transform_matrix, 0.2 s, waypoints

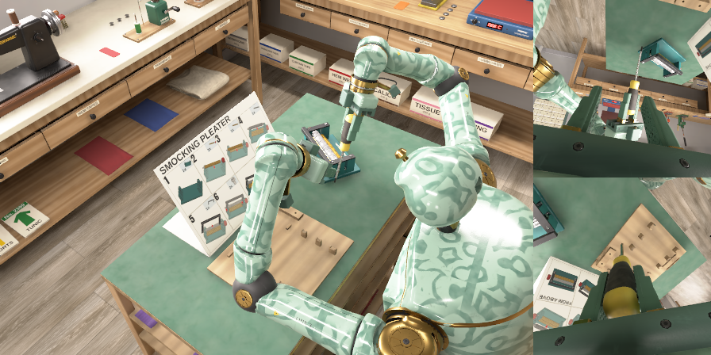R 409 -258 293, 6 35 -94, -70 68 21, 29. L 395 -42 363, -13 -72 -69, 98 -17 0, 50. Base. Camera 107 659 1097, 37 -60 -71, -87 -49 -4
right matrix: -0.708 -0.704 0.060 0.409 -0.646 0.680 0.348 -0.258 -0.285 0.207 -0.936 0.293; gripper: 0.029
left matrix: 0.116 0.985 -0.129 0.395 0.677 -0.173 -0.715 -0.042 -0.727 -0.004 -0.687 0.363; gripper: 0.050
base: 0.000 0.000 0.000

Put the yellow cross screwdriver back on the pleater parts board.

right matrix: -0.304 -0.950 0.075 0.403 -0.853 0.306 0.423 -0.229 -0.424 0.064 -0.903 0.298; gripper: 0.000
left matrix: 0.115 0.985 -0.127 0.395 0.677 -0.171 -0.716 -0.042 -0.727 -0.004 -0.687 0.363
